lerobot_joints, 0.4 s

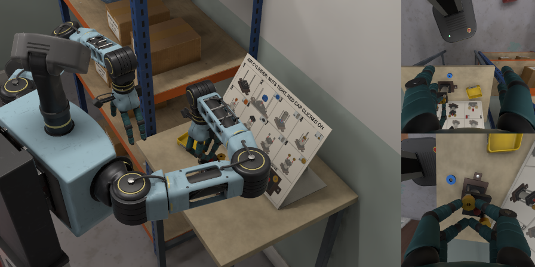R joints 90 34 -89 106 89 -95 75, 433 -103 131, -1 -8 -100, 100 -5 -1, 18, tips 19 -16 131, 19 18 131, -19 6 127, -19 -5 126. L joints 91 32 -69 131 105 -105 -5, 290 67 232, 0 0 -100, 27 96 0, 112, tips 19 66 131, 19 -66 131, -19 -66 131, -19 66 131. Torso joints 662. Base. Camera -340 -859 1255, 51 51 -69, 71 -70 1
{"right_j1.pos": 89.6, "right_j2.pos": 33.9, "right_j3.pos": -89.4, "right_j4.pos": 106.3, "right_j5.pos": 88.7, "right_j6.pos": -95.2, "right_j7.pos": 75.0, "right_grip.pos": 16, "right_thumb_x.pos": 18.8, "right_thumb_y.pos": -16.1, "right_thumb_z.pos": 130.6, "right_index_x.pos": 18.6, "right_index_y.pos": 18.2, "right_index_z.pos": 131.0, "right_middle_x.pos": -18.6, "right_middle_y.pos": 6.0, "right_middle_z.pos": 126.7, "right_ring_x.pos": -18.6, "right_ring_y.pos": -5.2, "right_ring_z.pos": 126.4, "left_j1.pos": 91.1, "left_j2.pos": 32.0, "left_j3.pos": -69.2, "left_j4.pos": 130.9, "left_j5.pos": 104.8, "left_j6.pos": -105.4, "left_j7.pos": -4.6, "left_grip.pos": 100, "left_thumb_x.pos": 18.6, "left_thumb_y.pos": 66.0, "left_thumb_z.pos": 131.1, "left_index_x.pos": 18.6, "left_index_y.pos": -66.1, "left_index_z.pos": 131.0, "left_middle_x.pos": -18.6, "left_middle_y.pos": -66.1, "left_middle_z.pos": 131.0, "left_ring_x.pos": -18.6, "left_ring_y.pos": 66.0, "left_ring_z.pos": 131.1, "t1.pos": 662.2, "forward.pos": 0.0, "left.pos": 0.0, "turn_left.pos": 0.0}

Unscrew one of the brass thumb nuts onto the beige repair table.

{"right_j1.pos": 90.4, "right_j2.pos": 33.7, "right_j3.pos": -90.3, "right_j4.pos": 106.1, "right_j5.pos": 85.8, "right_j6.pos": -91.0, "right_j7.pos": 11.7, "right_grip.pos": 3, "right_thumb_x.pos": 18.8, "right_thumb_y.pos": -0.2, "right_thumb_z.pos": 123.9, "right_index_x.pos": 18.6, "right_index_y.pos": -6.9, "right_index_z.pos": 119.9, "right_middle_x.pos": -18.6, "right_middle_y.pos": -5.2, "right_middle_z.pos": 120.6, "right_ring_x.pos": -18.6, "right_ring_y.pos": 6.1, "right_ring_z.pos": 120.3, "left_j1.pos": 91.0, "left_j2.pos": 32.1, "left_j3.pos": -69.2, "left_j4.pos": 131.0, "left_j5.pos": 104.8, "left_j6.pos": -105.3, "left_j7.pos": -4.7, "left_grip.pos": 100, "left_thumb_x.pos": 18.6, "left_thumb_y.pos": 66.0, "left_thumb_z.pos": 131.1, "left_index_x.pos": 18.6, "left_index_y.pos": -66.1, "left_index_z.pos": 131.0, "left_middle_x.pos": -18.6, "left_middle_y.pos": -66.1, "left_middle_z.pos": 131.0, "left_ring_x.pos": -18.6, "left_ring_y.pos": 66.0, "left_ring_z.pos": 131.1, "t1.pos": 662.5, "forward.pos": 0.1, "left.pos": 0.2, "turn_left.pos": 0.0}
